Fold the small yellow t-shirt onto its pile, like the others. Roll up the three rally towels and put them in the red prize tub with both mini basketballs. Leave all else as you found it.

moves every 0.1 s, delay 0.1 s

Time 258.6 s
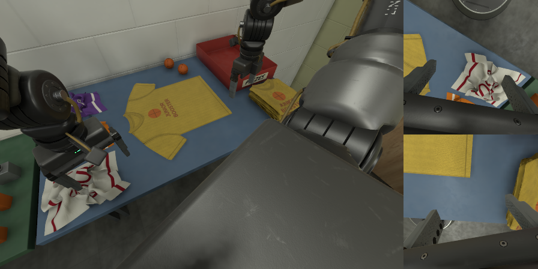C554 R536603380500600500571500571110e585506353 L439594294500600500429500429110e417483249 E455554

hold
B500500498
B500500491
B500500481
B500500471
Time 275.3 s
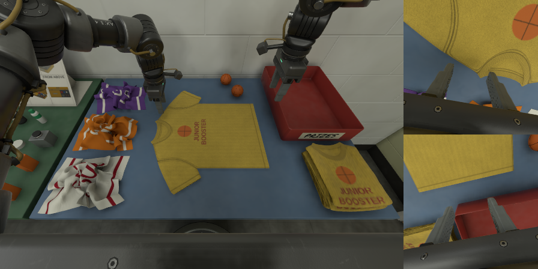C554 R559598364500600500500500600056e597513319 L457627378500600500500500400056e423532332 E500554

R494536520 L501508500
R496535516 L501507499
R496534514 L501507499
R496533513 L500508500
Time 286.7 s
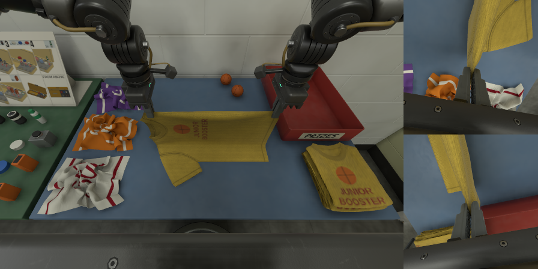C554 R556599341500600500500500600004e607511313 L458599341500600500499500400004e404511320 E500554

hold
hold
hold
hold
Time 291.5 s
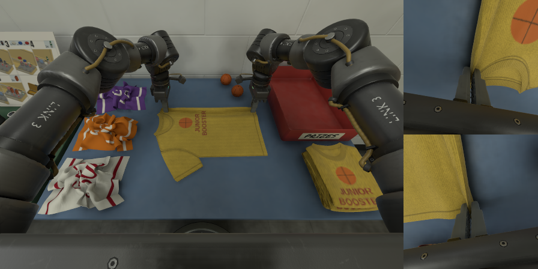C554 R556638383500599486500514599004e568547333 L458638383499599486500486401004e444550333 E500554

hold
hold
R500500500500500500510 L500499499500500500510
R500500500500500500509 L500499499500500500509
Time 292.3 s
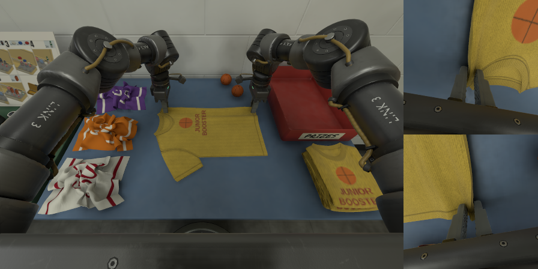C555 R556638383500599486500514599014e568547333 L458638383500599486500486401013e443549333 E500554

R500495500500500500522 L499496500500500500523
R500492500 L500492499501500500500
R500487499501500500510 L500487499502500500516
R500482497503500500500 L500482498503500500500
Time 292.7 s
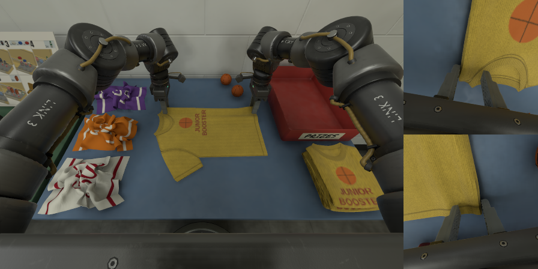C555 R556635383500599487500513599046e569544333 L458635383500599487500487401046e440546333 E500554

R500481496503500500510 L500481496503500500510
R500483496503500500500 L500482496503500500500
R500488493503500500500 L500488493503500500500
R500492488503500500500 L500493488503500500500
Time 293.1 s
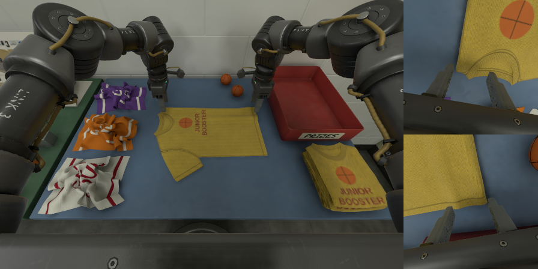C555 R556628381500600491500509600056e576537332 L458629381500600492500492400056e433539333 E500554

R500496480503500500500 L500495480503500500500
R500496471504500500500 L500495471503500500500
R500496464504500500500 L500496465504500500500
R500496461504500500500 L500497461504500500500
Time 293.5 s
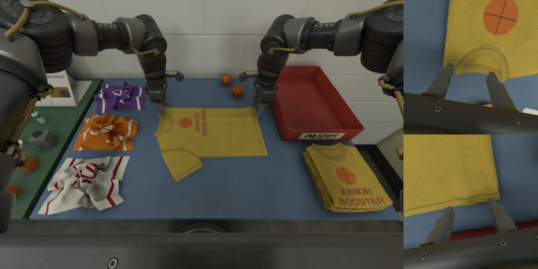C555 R556627371500600497500503600056e590533328 L458627371500600497500497400056e419535331 E500554

R500497462 L500498461503500500500
R500499465501500500500 L500499465
R500501470501500500500 L500501470500500499500
R500504475 L500503476
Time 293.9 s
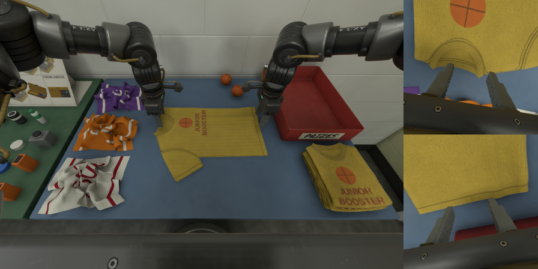C554 R556626357500600500500500600056e600532324 L458626357500600500500500400056e409533329 E500554

R500507479 L500507479500500500500
R500511481 L500510481
R500514484 L500514483
R500516486 L500516486
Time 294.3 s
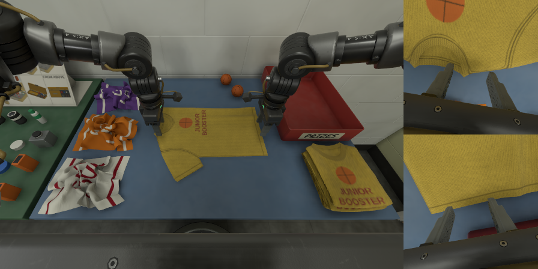C555 R556630349500600501500499600056e604534323 L458630349500600500500500400056e407535329 E500554

R500514490 L500514490
R500508494 L500508494
R500502498
hold
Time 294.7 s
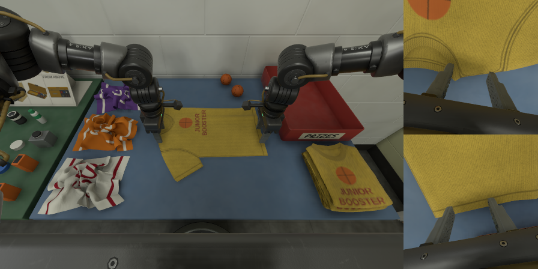C555 R556634346500600500500500600056e605537323 L458634346500600500500500400056e406538329 E500554

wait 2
R500505499 L501505498
R501510498 L502510495
R502514497 L502514492
R502514498 L502513492
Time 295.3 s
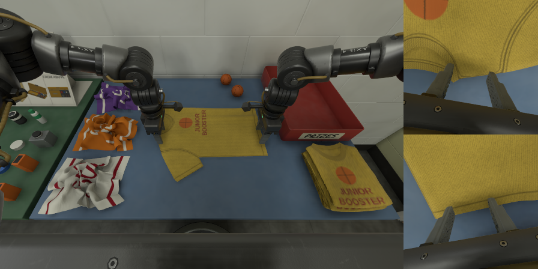C555 R556636346500600500500500600056e605539323 L459636345500600500500500400056e407540329 E500554

R501511498 L501511495
R500507499 L500508498
hold
hold
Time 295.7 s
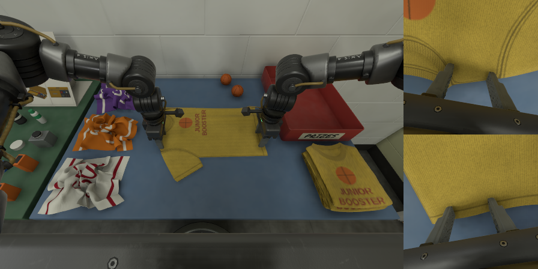C554 R557640345500600500500500600056e605542323 L459640344500600500500500400056e407543330 E500554

R500502500500500500492 L500502500500500500493
hold
hold
hold
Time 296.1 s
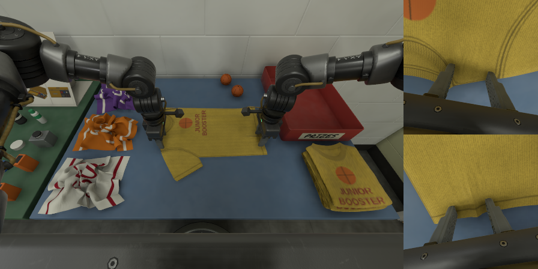C554 R557640346500600501500499600048e605542323 L459640344500600501500501400049e407543330 E500554

R500502500499500500493 L499501500499500500493
hold
hold
L500502500
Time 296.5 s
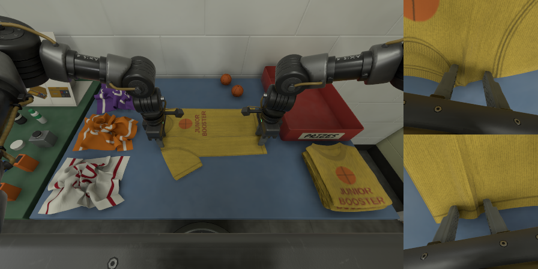C554 R556640346500600500500500600042e605542323 L459640344500600500500500400042e407543330 E500554

R500502500500500500493 L500502500500500500493
hold
hold
hold
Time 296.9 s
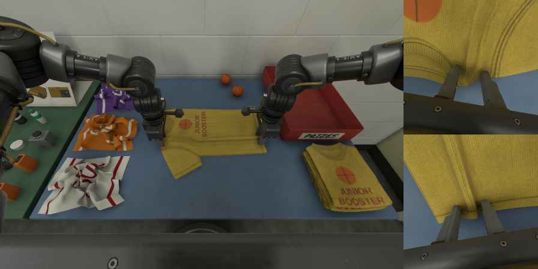C554 R556640346500600500500500600035e605542323 L459640344500600500500500400035e407543330 E500554

R500502500500500500493 L500502500500500500492
hold
hold
hold
R500502500500500501493 L499501500499500500493
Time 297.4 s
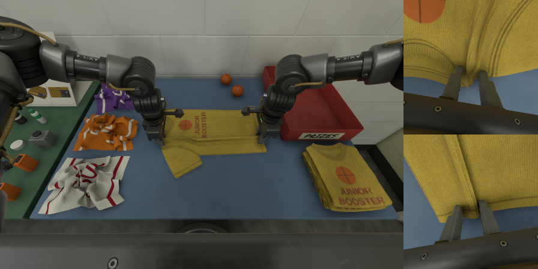C554 R556640346500600500500500600028e605542323 L459640344500600501500501400028e407543330 E500554

hold
hold
L500502500
R500502499499500499492 L500502500500500501493
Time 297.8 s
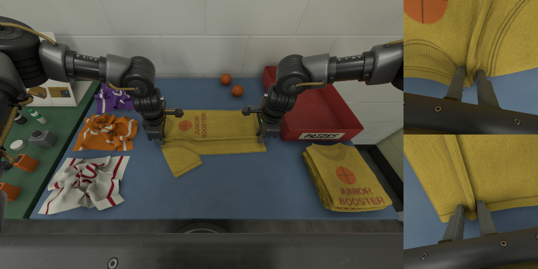C554 R556640346500600500501500600021e605542323 L459640344500600500500500400021e406543330 E500554

hold
R500502500500500500500
hold
hold
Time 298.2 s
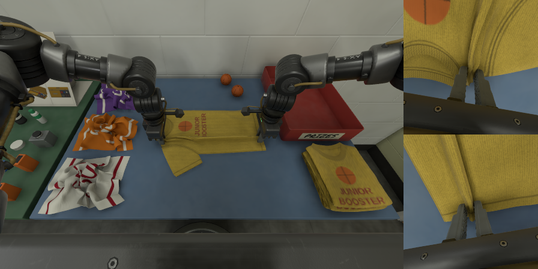C554 R556640346500600500501500600014e605542323 L459640344500600500500500400014e407543330 E500554

hold
R500502500500500500495 L500502500500500500494
hold
R500502500500500500495
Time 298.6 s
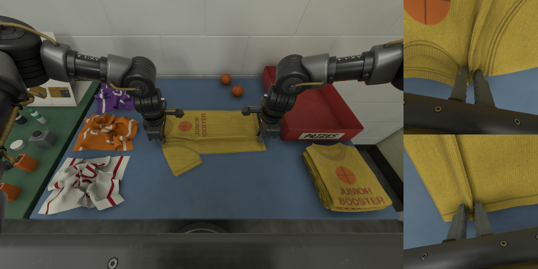C554 R556640346500600500501500600008e605542323 L459640344500600501499501400008e407543330 E500554

R500502500499500500497
hold
R500502500500500500504
L499502500499500500496
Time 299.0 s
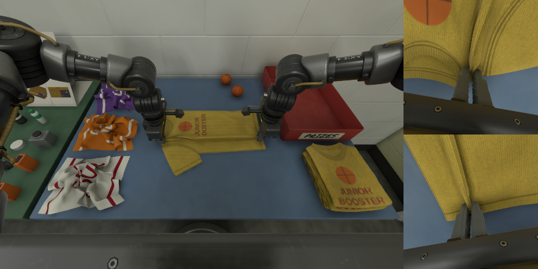C554 R556640346500600500501500600005e605542323 L459640344500600501499501400008e407543330 E500554

R500502500500499500495
hold
hold
hold
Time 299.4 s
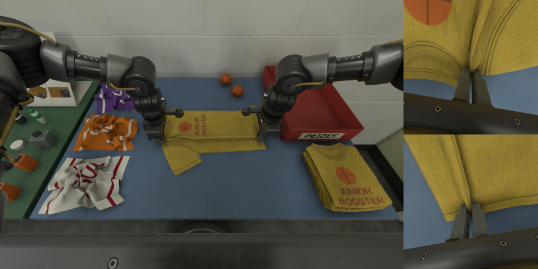C554 R556640346500600500500500600004e605542323 L459640344500600500499500400006e407543330 E500554

hold
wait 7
R501496501 L499495501
R501489502 L499488502
R500483504 L500483504
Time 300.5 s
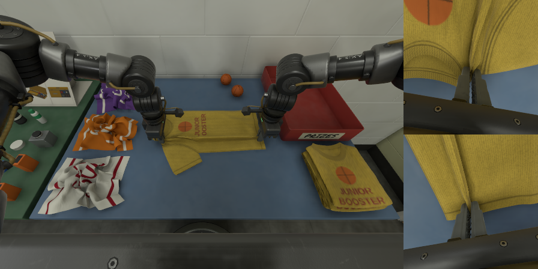C555 R557638346500600500500500600004e605540323 L459638344500600500499500400006e406541329 E500554

R500481504 L500481505
R500481506 L499481506
R501480507e498484498 L499480507
R500479509 L500479510
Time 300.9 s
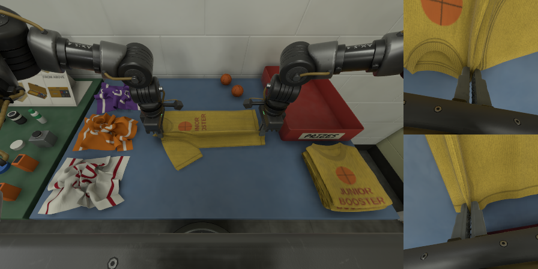C555 R557631348500600500500500600004e605535322 L459631346500600500499500400006e406536329 E500554

R500478511 L500478511
R500477514 L500477514
R500475518 L500476518
R500476520 L500476520
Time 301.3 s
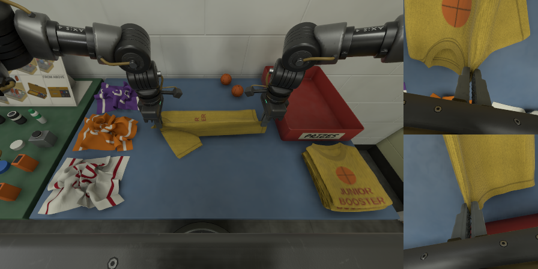C555 R557621354500600500500500600004e603529322 L459621352500600500500500400006e407530328 E500554

R500477521 L500477521e509482498
R500478522 L500477522e511479497
R500479521 L500479521e513477496
R500481521 L500481521e513482497
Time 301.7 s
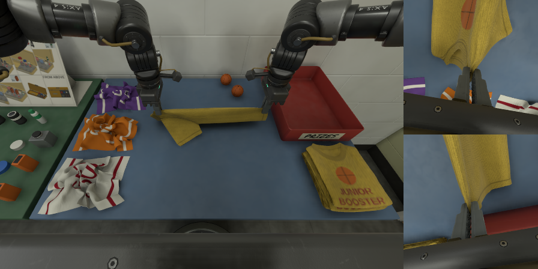C555 R557612362500600500500500600004e599524322 L459612360500600499499499400006e412522327 E500554

R500483521 L500483521
R500484521e482486502 L500484520
R500485521e480483501 L499485520
R500485521 L500485521
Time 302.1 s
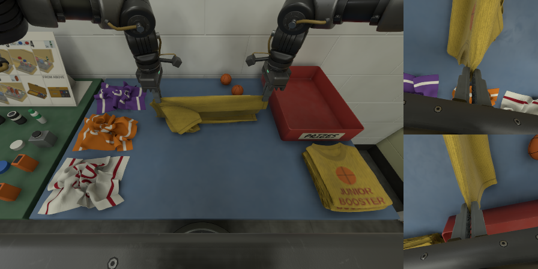C555 R557606370500600500500500600004e592519323 L459606369500600499499499400006e417519326 E500554

R500486521 L500487521
R500488521 L500488522
R501490520 L500490521501500500500
R500494514 L500493514
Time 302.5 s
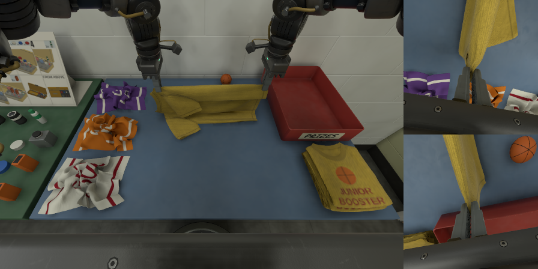C555 R557601379500600500500500600004e584517325 L459601377500600500500500400006e424517327 E500554

hold
hold
hold
hold
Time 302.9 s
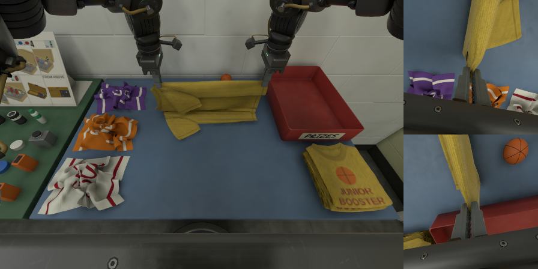C554 R557600380500600500500500600004e583518325 L459600379500600500499500400006e425517327 E500554

hold
hold
hold
hold
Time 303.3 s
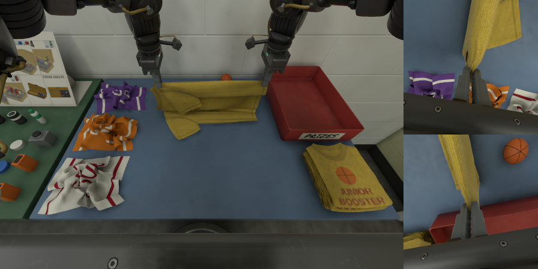C555 R557600380500600500500500600004e583518325 L459600379500600500499500400006e425517327 E500554

hold
hold
hold
hold
